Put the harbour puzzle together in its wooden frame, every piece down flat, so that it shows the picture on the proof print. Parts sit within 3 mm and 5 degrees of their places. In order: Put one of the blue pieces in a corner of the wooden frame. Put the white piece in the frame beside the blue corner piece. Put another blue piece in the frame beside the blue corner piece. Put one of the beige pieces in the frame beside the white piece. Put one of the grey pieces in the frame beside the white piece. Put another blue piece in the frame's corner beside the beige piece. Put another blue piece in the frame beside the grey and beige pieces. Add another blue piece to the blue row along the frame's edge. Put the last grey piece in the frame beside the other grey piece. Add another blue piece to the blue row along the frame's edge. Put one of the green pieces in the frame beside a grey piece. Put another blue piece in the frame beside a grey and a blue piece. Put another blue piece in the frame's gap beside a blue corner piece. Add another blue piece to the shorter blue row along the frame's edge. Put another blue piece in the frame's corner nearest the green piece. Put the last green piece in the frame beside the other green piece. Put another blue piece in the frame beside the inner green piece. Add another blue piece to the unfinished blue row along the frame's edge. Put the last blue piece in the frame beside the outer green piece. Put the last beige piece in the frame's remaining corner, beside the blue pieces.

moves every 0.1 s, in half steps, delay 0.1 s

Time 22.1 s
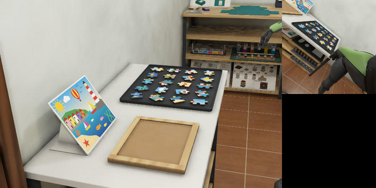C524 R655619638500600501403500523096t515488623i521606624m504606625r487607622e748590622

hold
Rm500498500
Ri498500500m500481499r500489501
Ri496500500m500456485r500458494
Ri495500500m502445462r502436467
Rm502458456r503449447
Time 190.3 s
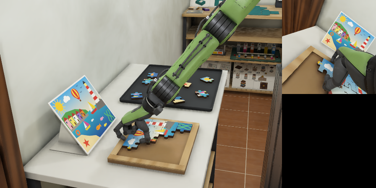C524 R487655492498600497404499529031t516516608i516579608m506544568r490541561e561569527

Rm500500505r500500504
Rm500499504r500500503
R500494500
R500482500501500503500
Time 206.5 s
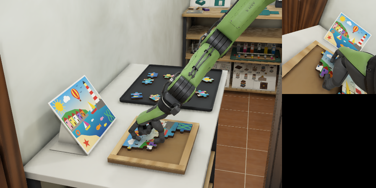C524 R499654490497600497404498527028t516517608i517576608m507544564r490542556e564588546

hold
Rt501506498i501495499m500501499r500501500
Ri500497500
Rt501498501i500498502m500499511r500498510
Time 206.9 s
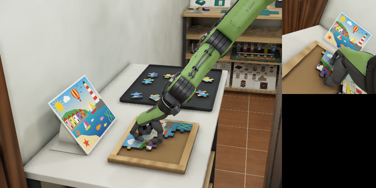C524 R499655490498600497404499527013t517527605i518565605m507545563r490543556e564588546

Rt500500502i500498503
Rt500502502i500497502
Rt500501501i500501501
Rt499490500i498514499
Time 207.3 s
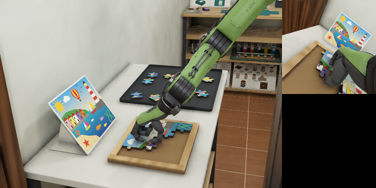C524 R499655490498600497404499527010t517528607i518562608m507543574r490541565e564588546

Rt498487501i498516500
hold
Rt499495500
hold
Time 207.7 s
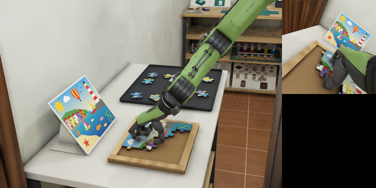C524 R499655490498600497404499527030t515516608i516578608m507544574r490541566e564588546

hold
hold
R500488500
R498476504500500504500
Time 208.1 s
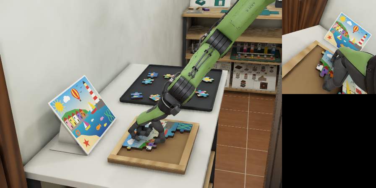C524 R499655490498600497404499527031t516515607i516578608m507544574r490541566e564588546

R488474523498500510500
R479478546496498516500
R478486569493496517500
R479492589491496518500
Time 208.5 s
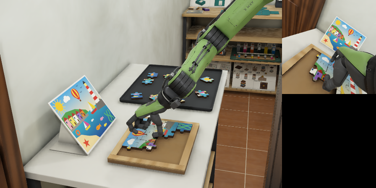C524 R496649496489599495404490526031t516515607i516578608m507544574r490541566e561583558

R479492599491494516500
R478492601493494512500
R479492595494494509500
R483490584496494505500
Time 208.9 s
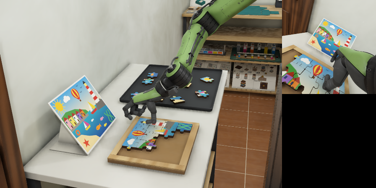C524 R491647518478597488405481523031t516515607i516578608m507544574r490541566e555567577

R487492568499494502500
R492494551
R496498526
R500500506500500500500
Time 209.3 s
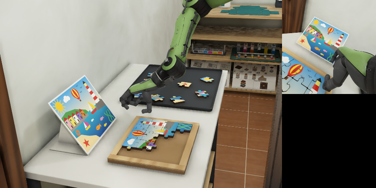C524 R488645531478597486404481520031t516515607i516578608m507544574r490541566e550555581

hold
hold
B500500499
B500500489
B500500472
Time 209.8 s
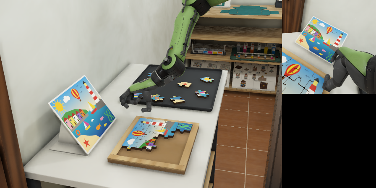C524 R488645532478597486404481520031t516515607i516578608m507544574r490541566e551555583

R500500504 B500500455
B500500445
R500500504 B500500445
B500500454
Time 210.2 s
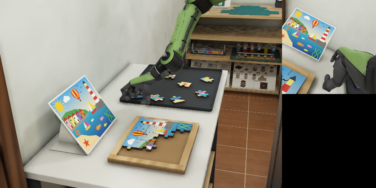C524 R488646553476597489407481532031t516515607i516578608m507544574r490541566e556555595

R501498498 B500500470
R500498496
R499498493
R500500496
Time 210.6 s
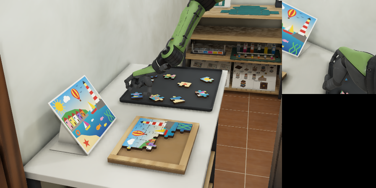C524 R490645570475597491411481541031t516515607i516578608m507544574r490541566e561555605

hold
hold
R500504526503496499500
R498510553506494496500
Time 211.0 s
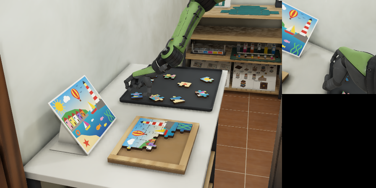C524 R490646570476597491410481540031t516515607i516578608m507544574r490541566e561554605

R497512576507492492500
R499512592509490489500
R502508602512488487500
R506506608510490485500
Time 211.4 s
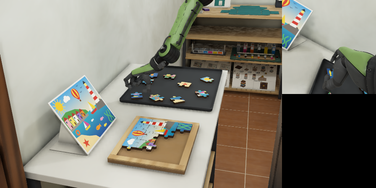C524 R489648588483598496407485532031t516515607i516578608m507544574r490541566e559546607

R509504610509492484500
R516502608509494484500
R523500607507496483500
R531500605502498484500
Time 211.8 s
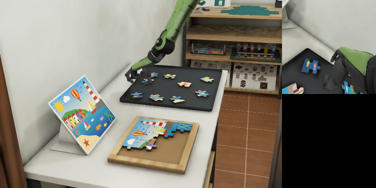C524 R492649609493600501404493526031t516515607i516578608m507544574r490541566e559542609

R534500598501502487500
R534500585500502489500
R532500565499502491500
R527502545498502495500
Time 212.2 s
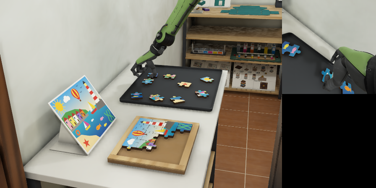C524 R499650630504600502403503526031t516515607i516578608m507544574r490541566e563543613

R516502524499502497500
hold
R500498500
hold
